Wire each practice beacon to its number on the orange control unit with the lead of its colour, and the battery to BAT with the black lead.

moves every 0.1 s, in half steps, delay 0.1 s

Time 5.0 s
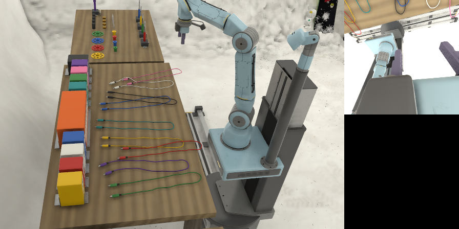C538 R528694643500600500483500599072e595664601

hold
R500496500
R500486500e500486500
R500472500e500468500
R500460500e500458500
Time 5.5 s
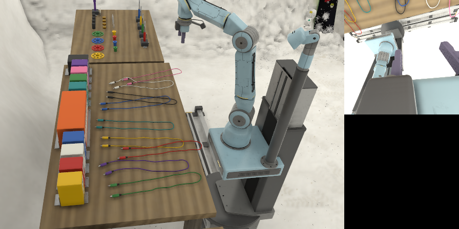C538 R528691642500600500483500599072e595661601

R500448500e498458502
R500450500e498460502
R500458500e498460500
R500462500e500460500
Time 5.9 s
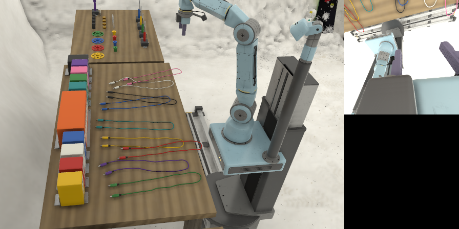C538 R528680642500600500483500599072e595652601

R500462500e500460500
R500458500e500460500
R500460500e500460500
R500460502e500458500
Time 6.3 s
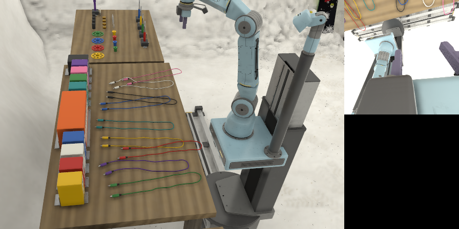C538 R528672642500600500483500599072e595645601

R500460500e500458500
R500460500e500460500
R500464500e502460498
R500478500e504464499
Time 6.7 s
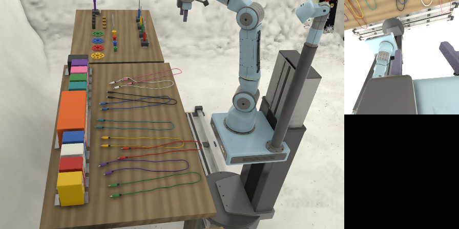C538 R528662643500600500483500599072e595634601

hold
hold
hold
hold
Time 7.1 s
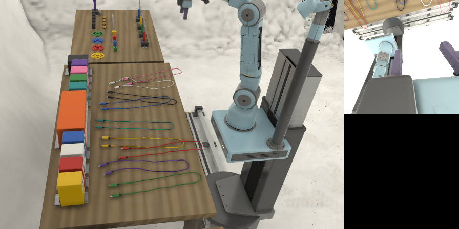C538 R528662642500600500483500599072e595632601

R500498500
R496502497500500500460
R488516486500500502460
R476532472499500504460
R460550457499502506461
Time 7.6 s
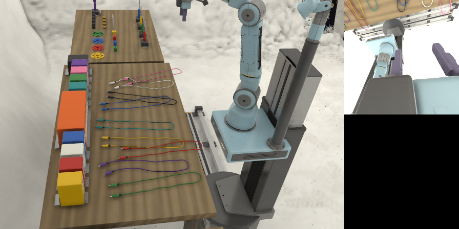C538 R525665639499600500483500599045e596632600

R450564447499502508500
R445570440499502508500
R445570438500502510500
R445570440500502510500
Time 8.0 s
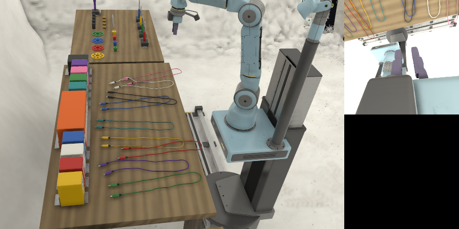C538 R514680627493600499485500599020e594632599

R445572438498502510500
R443572440498500510500
R445570440498500510500
R445570440499502508500
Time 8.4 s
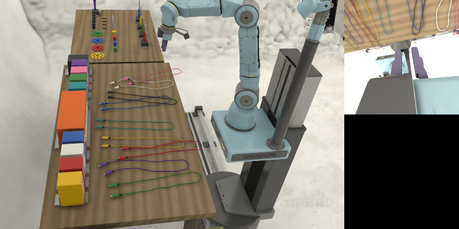C538 R501696613486599498485500599020e588633598

R445570440499502508500
R445570440498502510500
R445572438498502510500
R445570440498502510500
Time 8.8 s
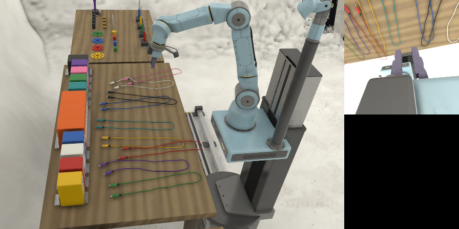C538 R489712600480598497487500599020e578636596

R443570440500502510500
R443570440500500510500
R445572440499500508500
R445572440499502508500
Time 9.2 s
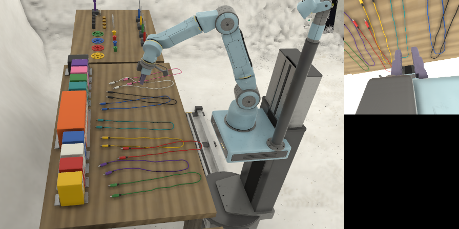C538 R477727587473596497488500599020e564641592

R443572438498502510500
R443570438498502510500
R445570440498502510500
R445570442498502510500
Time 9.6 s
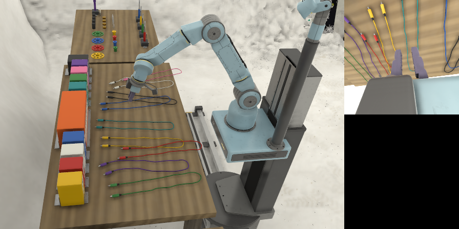C538 R465743573467594496490500599020e550650585

R445570442500502510500
R443570442500502510500
R448564445499500508500
R460548459499500506500
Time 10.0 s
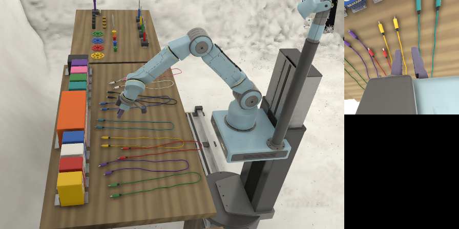C538 R453759560461592496490500600020e538662575

R474530475
R490512488
R498504498500500502500
hold
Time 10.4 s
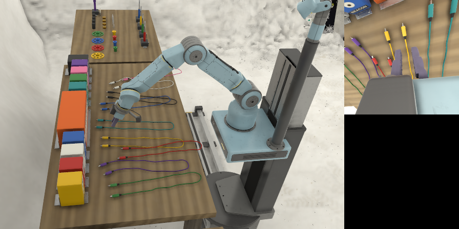C538 R450763557459591496491500600020e535666572

hold
R490518500
R482538499
R472564497500502502500
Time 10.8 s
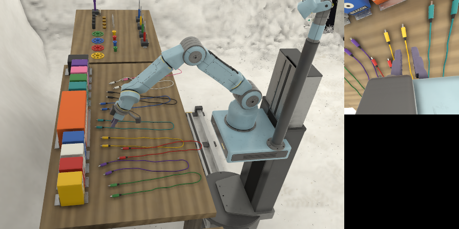C538 R448767557459591496491500600020e533669572

R466578497
R468572497500500502500
R476556498
R486536500500500502500
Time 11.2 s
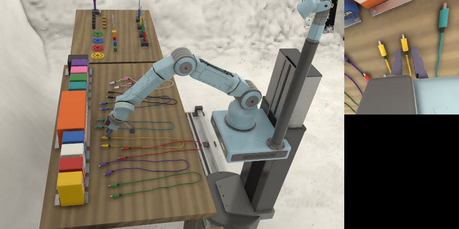C538 R442782556458591496491500600020e524682570

R492520499
R496508499
hold
hold
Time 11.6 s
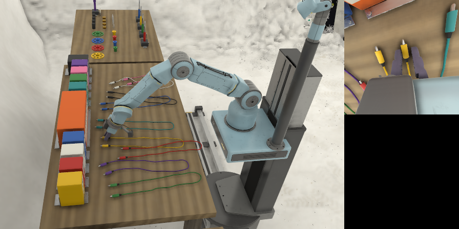C538 R441785556457590496491500600020e523684570

R500500500500500500480
hold
hold
hold
hold
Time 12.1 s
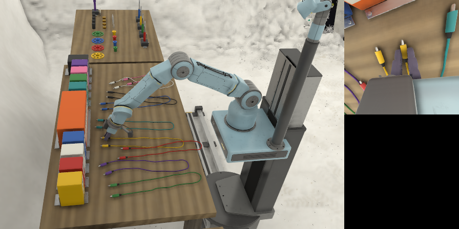C538 R441784556457590496491500600011e523684570

hold
hold
hold
R500480500
R500458500
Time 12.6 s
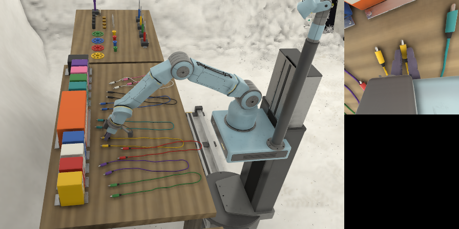C538 R441784556457590496491500600010e523684570

R500430502
R491416505
R469418515500496500500
R447436526500490500500
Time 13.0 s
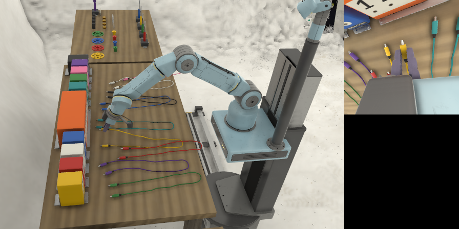C538 R438767557457590495490500600010e527676573

R445464529500490500500
R456488523500494500500
R476498510
R491500505500498500500
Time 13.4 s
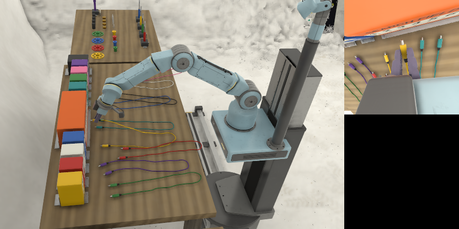C538 R428762562458590493485500599010e523681579

R500498500
hold
hold
hold
R500514498
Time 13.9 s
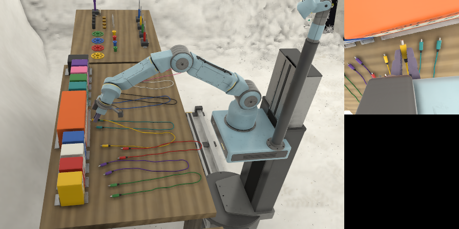C538 R428762562458590493484500599010e523681579

R498532498
R496548497
R494554499
R488544498
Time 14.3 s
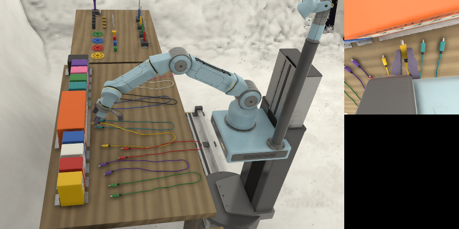C538 R428770562458590493484500599010e520686578

R480528497
R479514494
R481504495
R482500497
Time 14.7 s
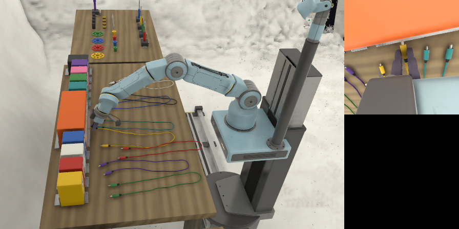C538 R424775561458590493484500599010e517693578

R482498497
R478500496
R474500496
R478500496
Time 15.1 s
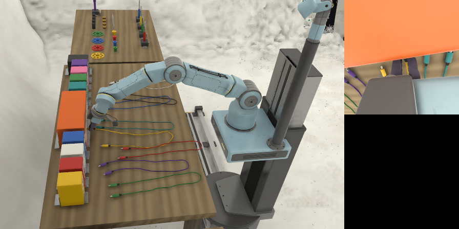C538 R421775560459591493485500599011e516697577

R484500497
R492502499
R500502500
hold
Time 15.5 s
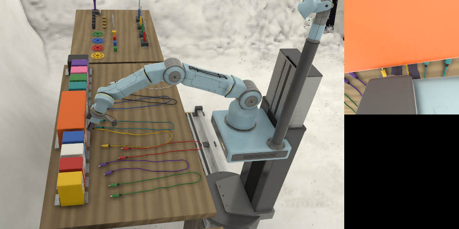C538 R421775560459591493485500599010e516696577

R502502500
hold
hold
R502500500500500498510
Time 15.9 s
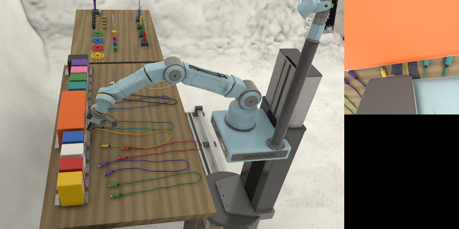C538 R421775560457590493484500599010e516695577

R502500500500500498507
R500500500
hold
R504490501
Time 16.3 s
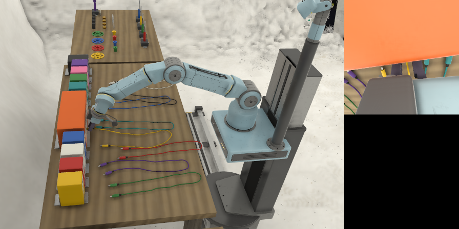C538 R421775560458591493484500599018e516695577

R511474498
R526458492
R547448485
R565454472500502500503
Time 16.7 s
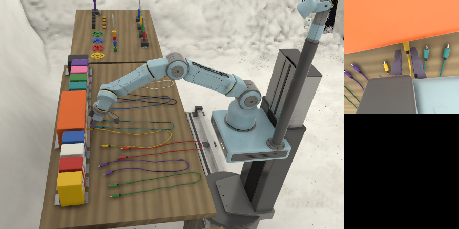C538 R427767559458591493484500599018e521685577

R578478456500504500500
R582500442500506500500
R585502439500506500500
R575500447
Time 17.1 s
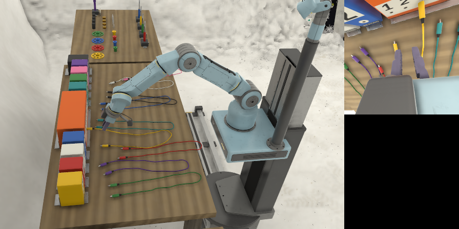C538 R445764547457590494488500599021e532671567

R555502462500502498500
R532502477500502498500
hold
R502502498
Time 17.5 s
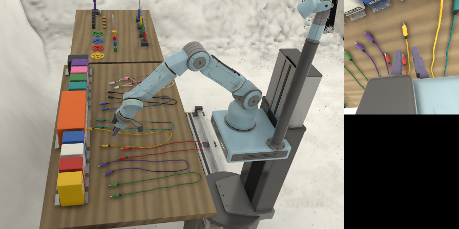C538 R453764542458590495489500599021e537668562

hold
R500500500
R494508501
R486526500
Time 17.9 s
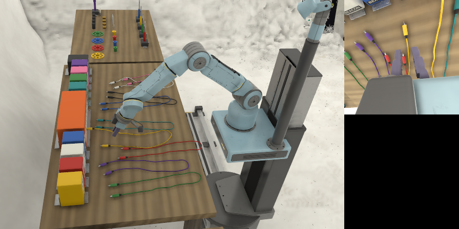C538 R453765542458590495489500599021e537669562

R476548498
R464568500
R461572502
R467562501
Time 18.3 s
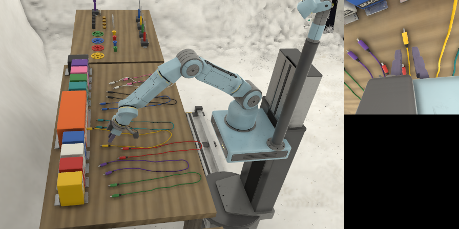C538 R446778542458591495489500599021e529680561

R480540499
R490526498
R496514499
R498504500
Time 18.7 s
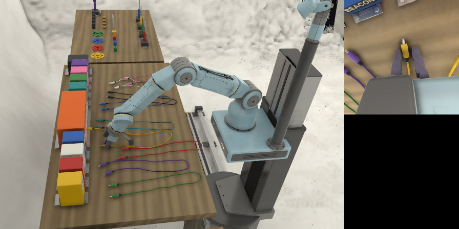C538 R443785542458591495489500599021e525686560

hold
hold
R498502500500500500479
hold
hold
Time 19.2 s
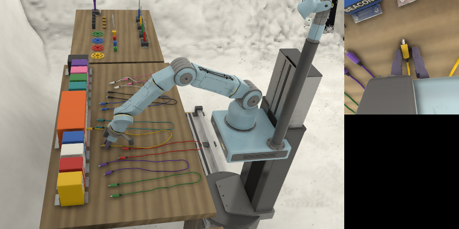C538 R443785542458591496490500599018e525686560

hold
hold
hold
hold
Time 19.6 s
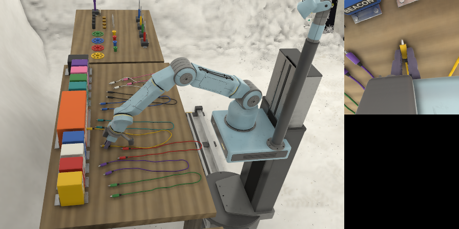C538 R443785542458591495489500599011e525686560

hold
R500488498
R500474498
R500452500
R500436502
